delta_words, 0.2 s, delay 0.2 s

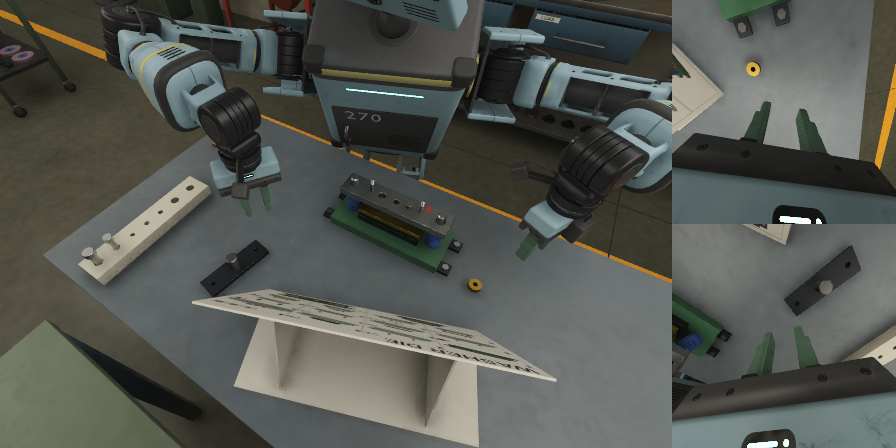R -167 513 442, 0 100 0, -93 0 -37, 28. L 349 519 341, 0 100 0, 87 0 49, 37. Base. Camera 650, -1 79 61, 100 2 0

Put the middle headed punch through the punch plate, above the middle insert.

R left 101 down 7 near 8 cw 2 open 4 L right 0 tipaway 0 B500500500
